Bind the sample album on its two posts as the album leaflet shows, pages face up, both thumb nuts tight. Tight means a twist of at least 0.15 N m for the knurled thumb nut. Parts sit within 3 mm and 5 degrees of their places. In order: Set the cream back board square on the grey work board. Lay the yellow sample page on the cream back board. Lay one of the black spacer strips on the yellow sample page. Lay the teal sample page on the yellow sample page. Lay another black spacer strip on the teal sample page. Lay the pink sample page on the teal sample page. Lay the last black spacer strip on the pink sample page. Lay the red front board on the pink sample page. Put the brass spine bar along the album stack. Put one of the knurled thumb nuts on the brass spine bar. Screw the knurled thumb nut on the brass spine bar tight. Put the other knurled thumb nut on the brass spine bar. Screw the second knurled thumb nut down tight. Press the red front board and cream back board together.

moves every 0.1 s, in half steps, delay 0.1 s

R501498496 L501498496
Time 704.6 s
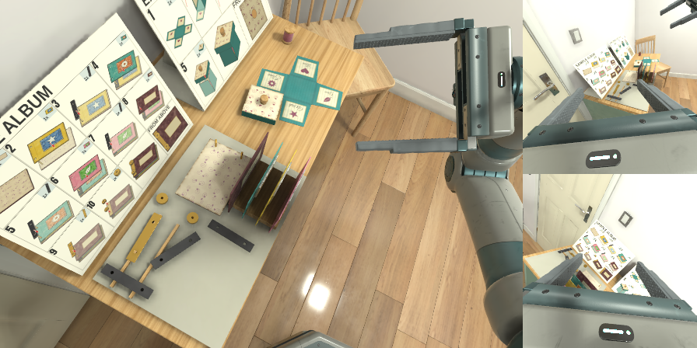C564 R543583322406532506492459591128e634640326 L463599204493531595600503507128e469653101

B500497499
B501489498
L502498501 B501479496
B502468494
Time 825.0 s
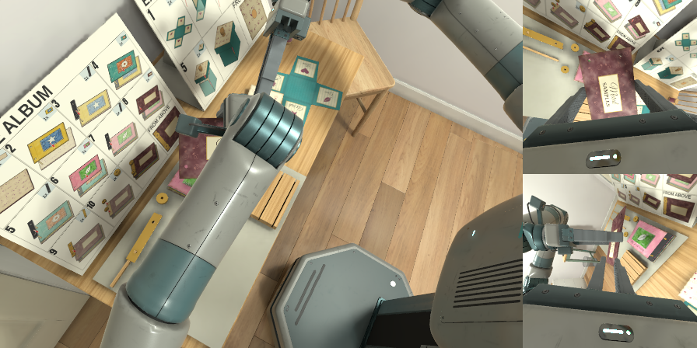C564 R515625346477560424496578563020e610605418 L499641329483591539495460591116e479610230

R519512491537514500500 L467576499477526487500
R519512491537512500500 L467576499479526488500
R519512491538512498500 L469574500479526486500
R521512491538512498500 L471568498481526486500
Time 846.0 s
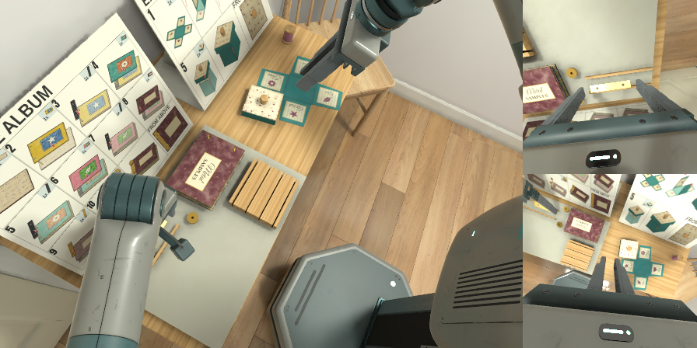C564 R535618356467594511525497597020e609565415 L466672290491600505455500411123e477607202

L500532500
L500528500
L501520498
L502510499
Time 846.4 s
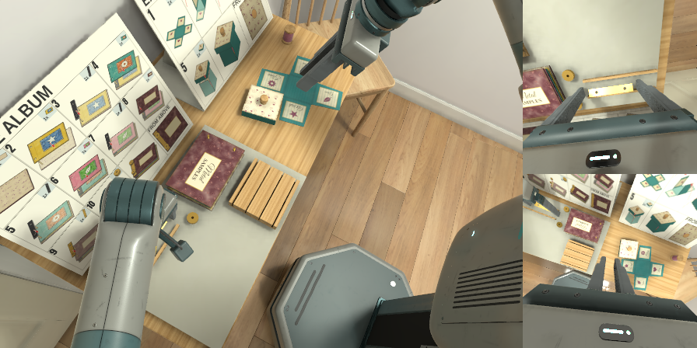C564 R535618356467594511525497597020e609565415 L466678291492600504455500411123e478610203

hold
hold
L502498499500500500482
hold
hold
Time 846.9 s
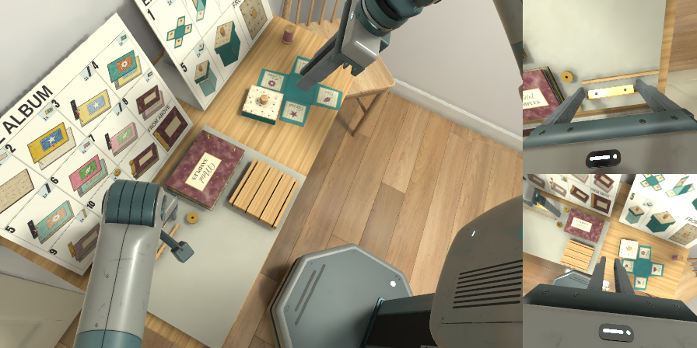C564 R535618356467594511525497597020e609565415 L466679291492600504455500411123e478611203

hold
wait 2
L502488501
L503476503
L507460510502494499500
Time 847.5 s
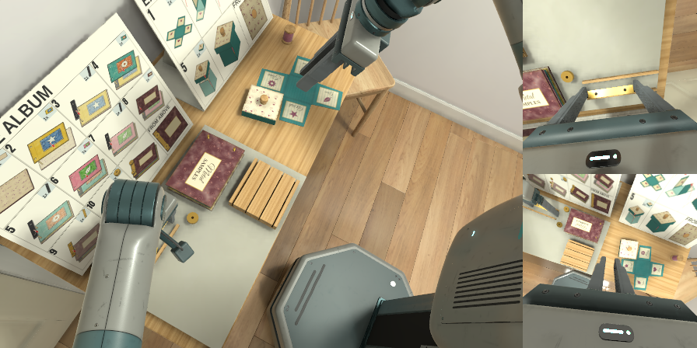C564 R535618356467594511525497597020e609565415 L466678291492600504455500411110e478611203

L513454520505486495500
L519452530508476494500
L523456538508468492500
L525458542511464491500
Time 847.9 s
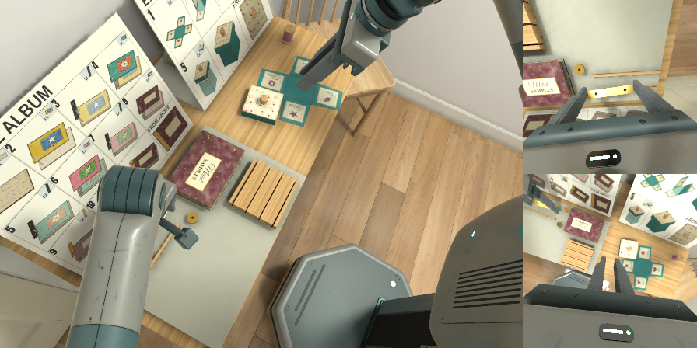C564 R535618356467594511525497597020e609565415 L468670295494600506464504407110e477608205

L527460545511462491500
L527464543509462490500
L527466545510462488500
L528472547510462488500
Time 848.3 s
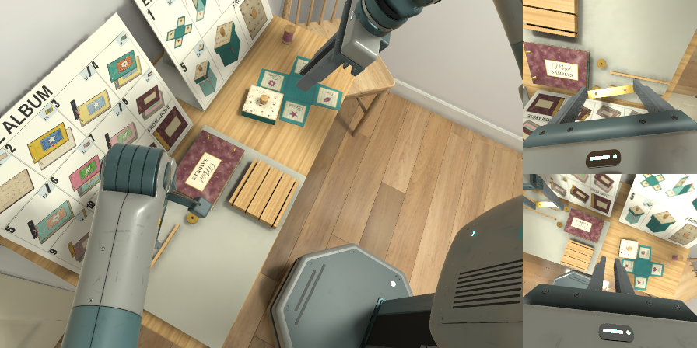C564 R535618356467594511525497597020e609565415 L472664303498599511488511401110e477607210

L530478550510462488500
L531484552510462488500
L533488553510462488500e502502538
L533490553508462486500
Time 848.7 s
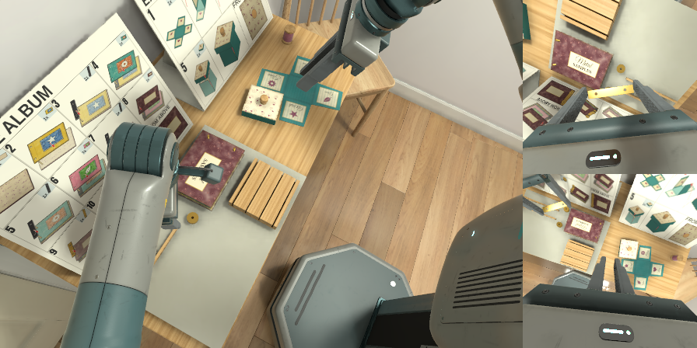C564 R535618356467594511525497597020e609565415 L477660312502599517513517402110e477607216

L533488553508462486500
L533488553508462486500
L532488555508464486500
L531490552506464485500
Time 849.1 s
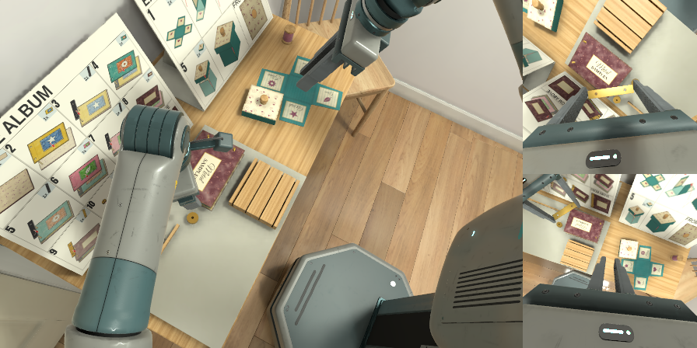C564 R535618356467594511525497597020e609565415 L483658322506597523537519409110e477608222

L531494552507464483500
L531500552505464483500
L531504552505464483500
L531510550505464483500
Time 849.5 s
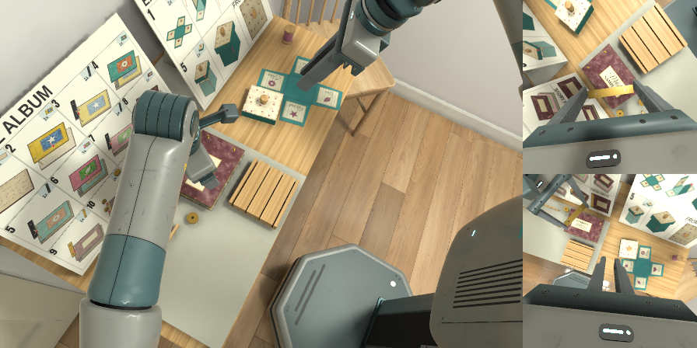C564 R535618356467594511525497597020e609565415 L488658332510596528558516421110e479610229

L530516550505462483500
L530518550505464481500
L530518548505464481500
L527520545504464480500
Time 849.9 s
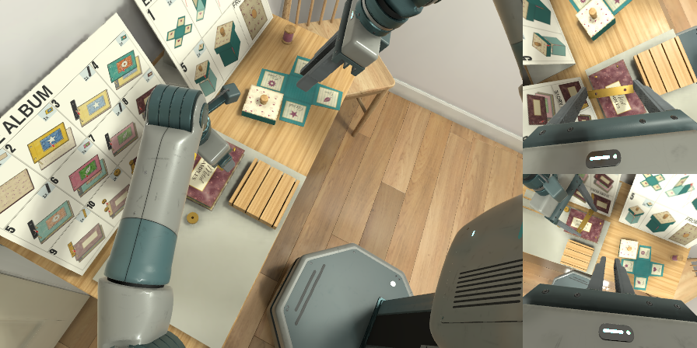C564 R535618356467594511525497597020e609565415 L493661341514593533577510437110e480614235

L525524538503466482500
L518520526502470484500
L511516513501478488500
L505508505502486492500
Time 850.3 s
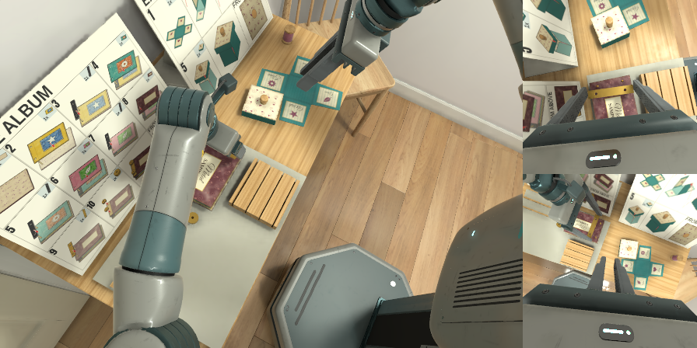C564 R535618356467594511525497597020e609565415 L497665348517591537589502454110e483620239

L502502501
hold
hold
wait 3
L505500505498500499500
